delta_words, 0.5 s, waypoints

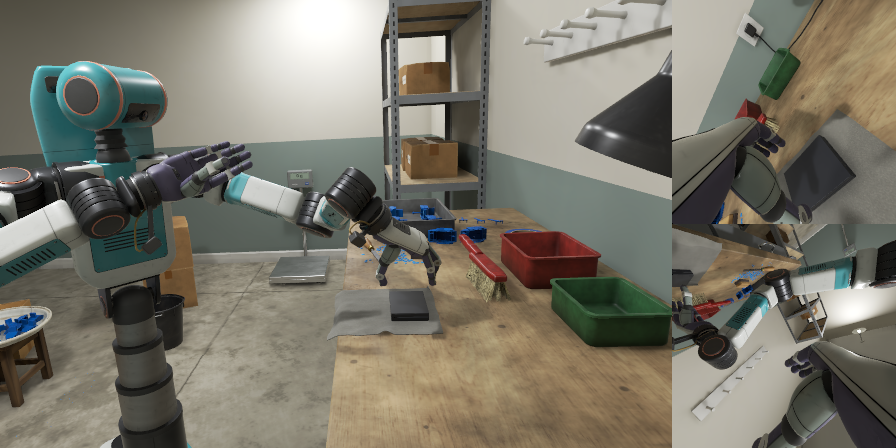R -174 67 753, 92 -39 -9, 14 9 99, 93, tips 15 -10 122, 21 103 119, 4 105 123, -13 105 119, -28 102 98. L 128 324 837, 2 95 31, -100 0 5, 82, tips 15 1 122, 21 -95 121, 4 -96 123, -13 -97 119, -28 -95 102. Camera 391, -1 24 97, 100 5 0

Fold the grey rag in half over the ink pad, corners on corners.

R right 39 down 128 near 18 tipaway 67 cw 1 tipleft 25t500500500r500500500 L right 0 open 1t500500501i500500500m500500500r500500500l500500499
